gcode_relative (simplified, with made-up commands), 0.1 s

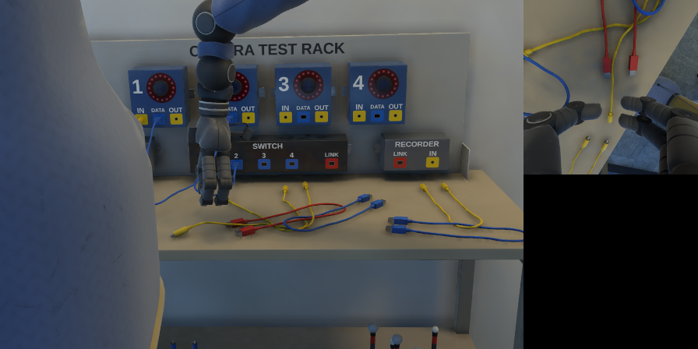R 684 -241 866, -10 10 -99, -97 -23 8, 26, tips 0 -25 158, 15 24 160, -15 23 160. Camera -501 -284 1294, 95 -5 -30, -6 -100 -3

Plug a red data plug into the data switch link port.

G91 G1 X8.0 Y-15.9 Z1.0 A-0.3 B0.6 C0.3 S26.1
